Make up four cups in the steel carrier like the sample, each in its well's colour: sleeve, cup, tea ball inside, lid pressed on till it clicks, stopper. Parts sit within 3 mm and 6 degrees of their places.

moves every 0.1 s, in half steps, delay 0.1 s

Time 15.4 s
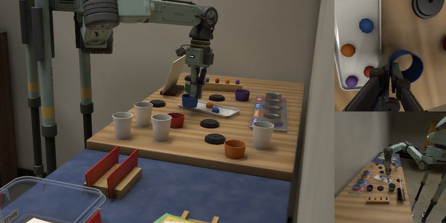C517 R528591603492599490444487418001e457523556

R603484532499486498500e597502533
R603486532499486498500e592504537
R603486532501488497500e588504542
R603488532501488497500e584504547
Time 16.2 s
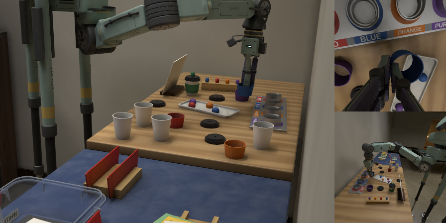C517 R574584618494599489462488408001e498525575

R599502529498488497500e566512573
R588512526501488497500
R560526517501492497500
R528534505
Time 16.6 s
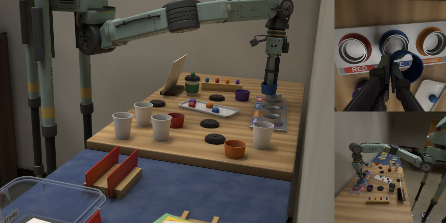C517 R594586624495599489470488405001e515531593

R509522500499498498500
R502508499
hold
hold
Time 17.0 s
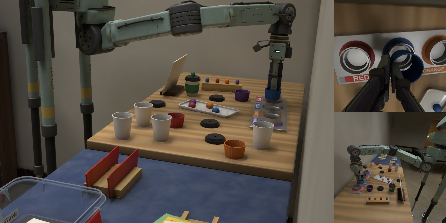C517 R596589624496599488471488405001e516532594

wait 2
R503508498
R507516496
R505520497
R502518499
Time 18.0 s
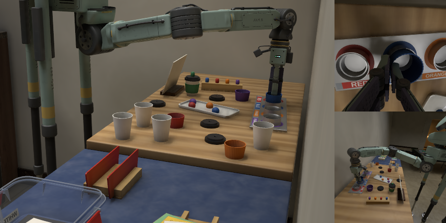C517 R597593624496599488471488405001e517535594

R500500500500500500509
hold
hold
R500498500
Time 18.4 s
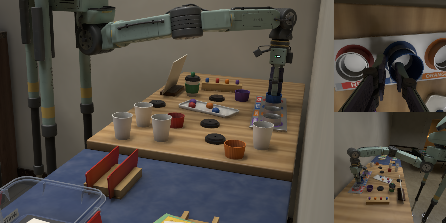C517 R597593624496599488471488405015e517535594

R500480500
R498462504e496476505
R484458521
R469468538
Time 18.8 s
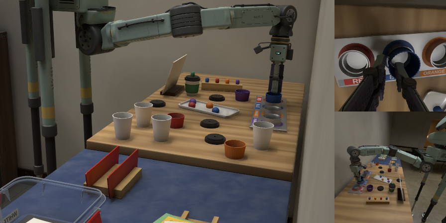C517 R596588625496599488471488405015e516531594

R456482552
R447492564e490482494
R442500572e491484496
R442506572e495490498
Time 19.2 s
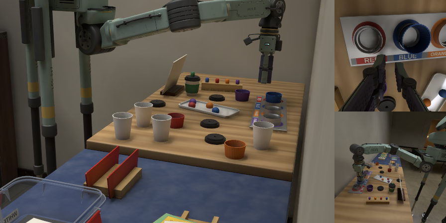C517 R586585637497599488471487405015e513527593

R446518567e500500500
R454526556e503506501
R471534537e505512502
R487536514e504512500
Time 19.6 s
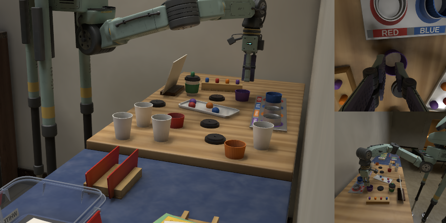C517 R575588649497599488471487405015e513527593

R498524504
hold
hold
hold
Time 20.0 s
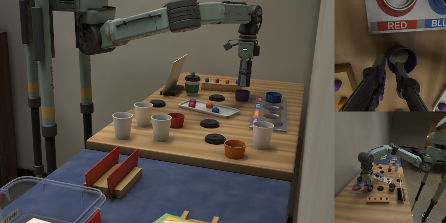C517 R574593651496599488471488405015e514529593

R502512499
R504524500
R504530500
R502526499
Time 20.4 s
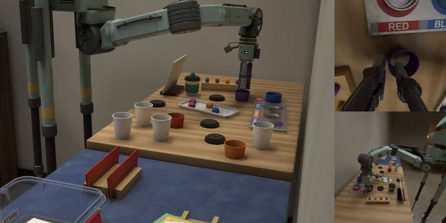C517 R575597651496599488471488405015e515531593

R500514500
hold
hold
R500500500500500500485
hold
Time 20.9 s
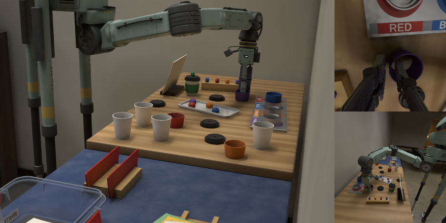C517 R575599651496599488471488405015e515532592

hold
hold
hold
hold
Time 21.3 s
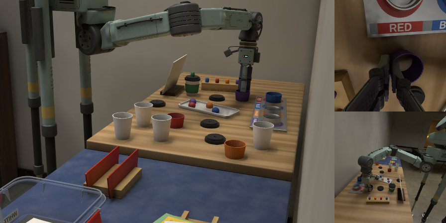C517 R575599651496599488471488405002e515532592

hold
hold
R500480496
R503462485
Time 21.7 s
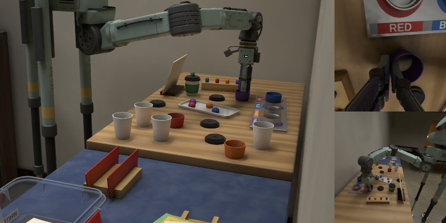C517 R574599651496599488471488405002e515532592

R508460454e479480480
R513468421e470482467
R514476403e465490458
R515480397e466494460
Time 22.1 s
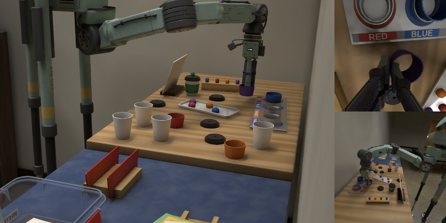C517 R577590638496599488471488405001e511529588

R517482396e469496465
R517484396e472498470
R515484393e473500472
R515484393e475502475
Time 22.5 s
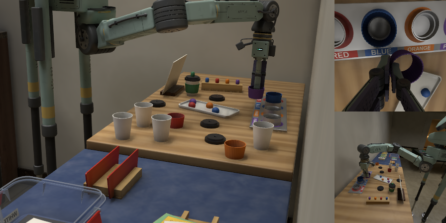C517 R580587615496599489471488405001e504528580

R517488396e480502481
R517492396e487506485
R515498397e490508487
R513508410e492508491
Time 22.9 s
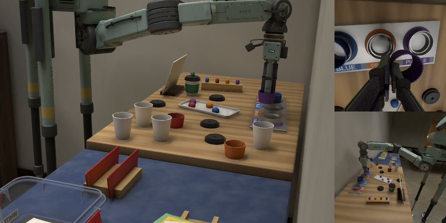C517 R584584592496599489471488405001e500529576

R509522440e498514492
R504532475
R503524494
R502508499
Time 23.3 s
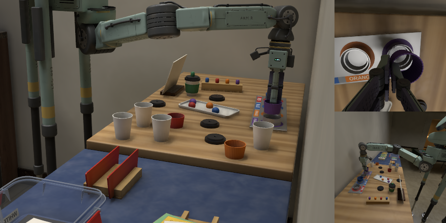C517 R586589581496599488471488405001e499532573

hold
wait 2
R500508500
R500518500
R500522500
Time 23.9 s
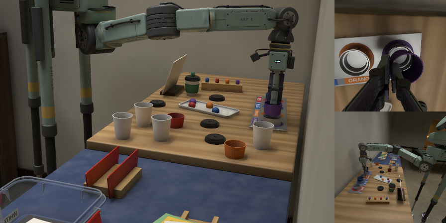C517 R586590581496599488471488405001e499533573

R500518500
hold
R500502500
hold
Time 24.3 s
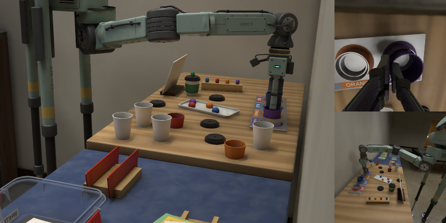C517 R586593581496599488471488405001e499535573

hold
R500500500500500500510
R500500500500500500509
hold
hold
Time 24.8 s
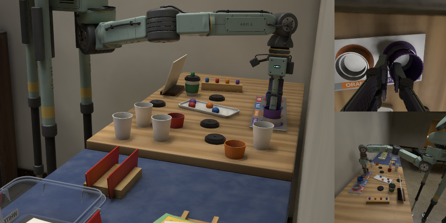C517 R586593581496599488471488405012e499535573

hold
hold
R500488500
R499468498
R491458484
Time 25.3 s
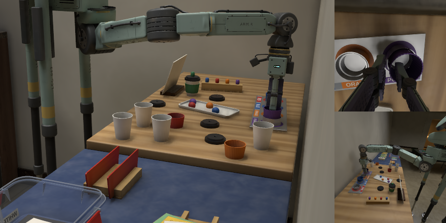C517 R586592581496599488471488405015e499533573

R476462461e472476486
R463472438e458480475
R455480424e453486469
R452488419e449494467
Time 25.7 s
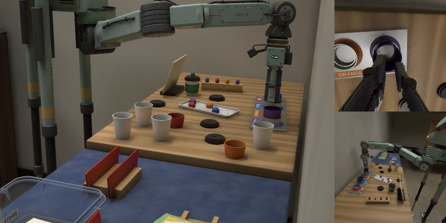C517 R581584573496599488471487405015e494530570

R451492417e447498468
R451494417e450498473
R447496415e451498475
R449498418e455502477
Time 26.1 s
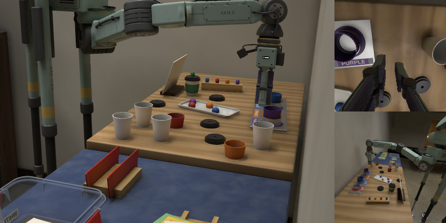C517 R570582555497599488471488405015e483529563

R450498416e457500481
R450502416
R449508418
R451518422
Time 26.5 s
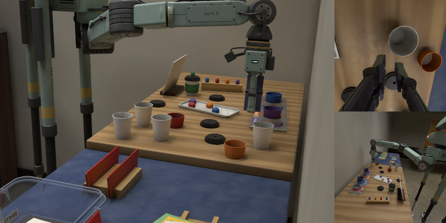C517 R558582534496599488471488405015e471530557

R457530428e472516486
R468540447e478516489
R483544473e488520491
R495536491e494516494
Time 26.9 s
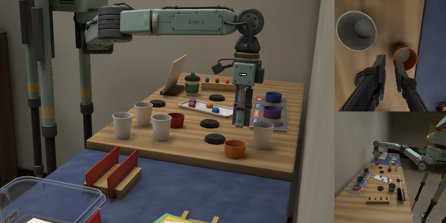C517 R550588521496599488471488405015e467533555

hold
hold
R500500500
hold
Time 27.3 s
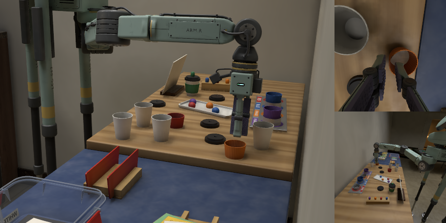C517 R550593520496599488471488405015e466535554

R499508498
R496518498
R496526498
R497526499
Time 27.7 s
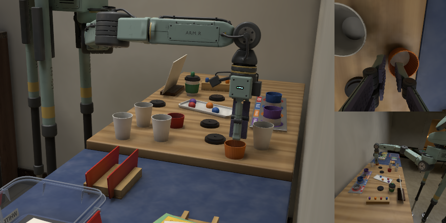C517 R549595519496599488471488405015e465536554

R501518502
R501510502
hold
hold
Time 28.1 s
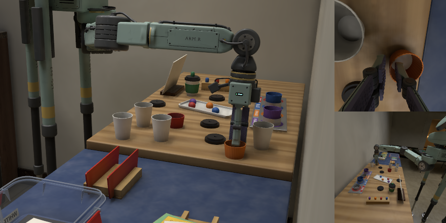C517 R549599520496599488471488405015e465538553

R500500500500500500485
hold
hold
hold
hold
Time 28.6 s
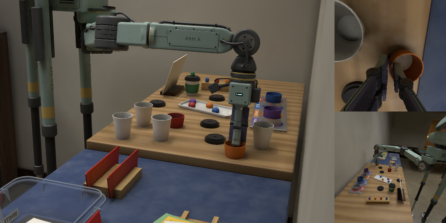C517 R549599520496599488471488405004e465539553

hold
hold
hold
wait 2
R500472500
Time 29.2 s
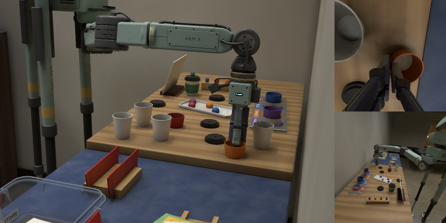C517 R549599520496599488471488405001e465539553

R501444502
R506426510e507460512
R513426523e511460515
R526438550e518466515
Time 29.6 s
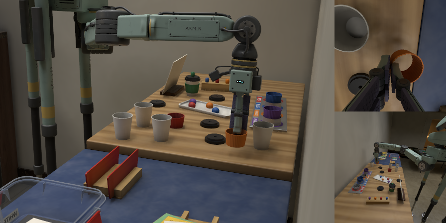C517 R550589521497599488471488405001e466534555

R539458572e525474516
R546474586e530482517
R547488591e530488517
R547496591e533492518
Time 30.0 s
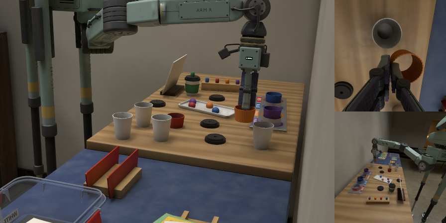C517 R557578535496599488471487405001e471528558

R549500594e539496520
R548502593e544498521
R550502593e546500525
R548504590e548500528
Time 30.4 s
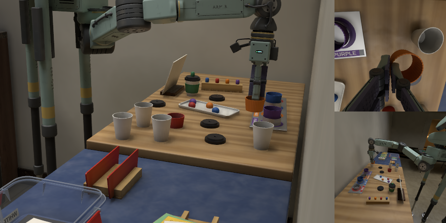C517 R567578556496599488471487405001e480526563

R548504593e552502531
R547504591e551502533
R548506593e553504537
R549508592e553506541
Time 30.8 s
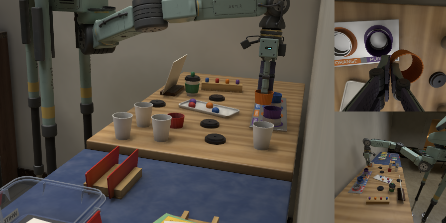C517 R578579576496599488471487405001e491526569

R547512588e552506544
R545522587e551510545
R539532577
R526538550
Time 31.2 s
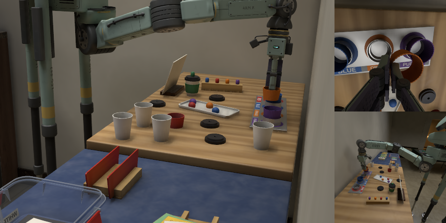C517 R588582595496599488471487405001e503528579

R512538521
R503526505
hold
hold
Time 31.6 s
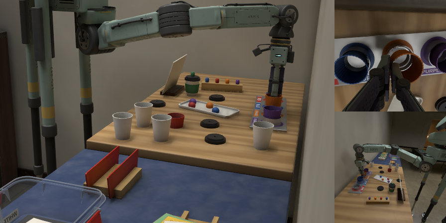C517 R591589602496599488471487405001e508532582

hold
R500508500
R500518500
R500520500
